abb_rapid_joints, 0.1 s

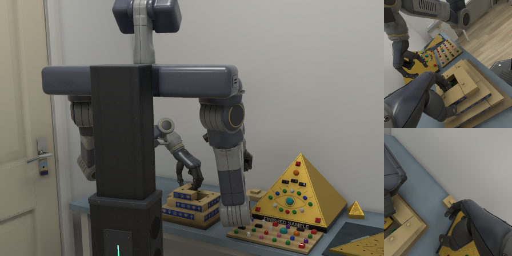R joints 28 12 -36 121 1 -93 11, 442 -173 931, 0 0 -100, 100 -1 0, 43, tips 15 18 124, 24 76 125, 6 76 125, -10 41 66, -22 39 59. L joints 25 43 -62 89 71 -88 -57, 405 1 901, 0 0 -100, 25 97 0, 38, tips 16 -20 124, 24 -73 125, 7 -73 125, -10 -43 56, -22 -42 51. Torso joints 608. Base. Camera -1164 -520 1423, 94 30 -18, 30 -95 -2
T_ROB_R: MoveAbsJ [27.6,11.6,-35.9,120.6,0.7,-93.3,10.7], vmax, fine, tool0;
T_ROB_R: g_MoveTo 43.4;
T_ROB_R: Set_thumb [14.7,17.5,124.2];
T_ROB_R: Set_index [23.5,76.0,125.3];
T_ROB_R: Set_middle [6.3,75.9,125.2];
T_ROB_R: Set_ring [-9.8,40.7,65.6];
T_ROB_R: Set_little [-21.6,38.5,59.2];
T_ROB_L: MoveAbsJ [25.0,43.0,-62.4,89.1,71.3,-88.2,-56.6], vmax, fine, tool0;
T_ROB_L: g_MoveTo 37.6;
T_ROB_L: Set_thumb [15.6,-20.2,124.4];
T_ROB_L: Set_index [23.9,-72.9,125.5];
T_ROB_L: Set_middle [6.6,-72.7,125.5];
T_ROB_L: Set_ring [-10.0,-42.9,55.6];
T_ROB_L: Set_little [-21.8,-41.8,50.9];
Set_torso [608.4];
Set_base [0.0,0.0,0.0];

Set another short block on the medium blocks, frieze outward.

T_ROB_R: g_MoveTo 43.7;
T_ROB_R: Set_thumb [15.0,17.5,124.3];
T_ROB_R: Set_index [23.5,76.1,125.3];
T_ROB_R: Set_middle [6.2,75.6,125.2];
T_ROB_R: Set_ring [-9.9,40.7,65.1];
T_ROB_R: Set_little [-21.4,38.5,59.2];
T_ROB_L: g_MoveTo 42.7;
T_ROB_L: Set_thumb [15.7,-18.3,124.4];
T_ROB_L: Set_index [23.8,-74.7,125.5];
T_ROB_L: Set_middle [6.6,-74.6,125.4];
T_ROB_L: Set_ring [-10.0,-40.3,60.3];
T_ROB_L: Set_little [-21.4,-39.7,54.5];
